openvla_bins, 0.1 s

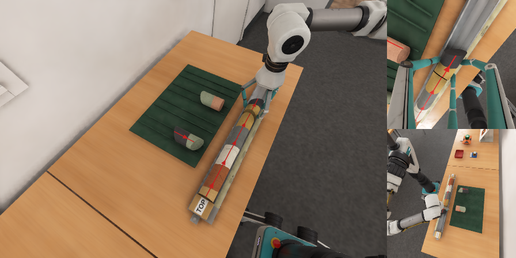R 240 -77 676, 3 51 86, 86 43 -29, 53, tips 0 -39 201, 23 19 200, -23 19 200. Base. Camera 584, -1 -51 -86

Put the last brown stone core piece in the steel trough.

127 129 129 128 128 128 55 128 128 128 128 128 128 128 128 128 128 128 128
